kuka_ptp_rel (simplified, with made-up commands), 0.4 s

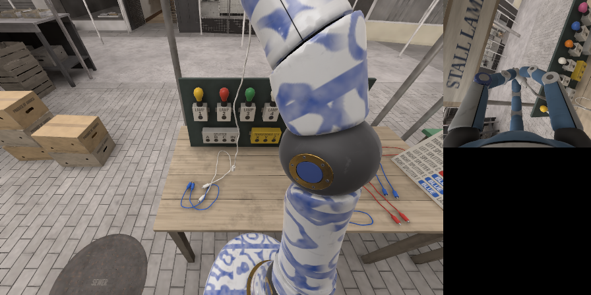R joints -7 12 41 42 105 -85 48, 542 61 797, 84 -47 -26, -23 13 -96, 10, tips 0 -10 145, 13 5 146, -14 6 146. Torso joints 569. Base. Head 0 46. Camera 21 149 775, 70 0 -72, 0 -100 0

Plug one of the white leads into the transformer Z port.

GRIP(0.0)
SET_base({forward -2.2, left -47.5, turn_left -0.02})
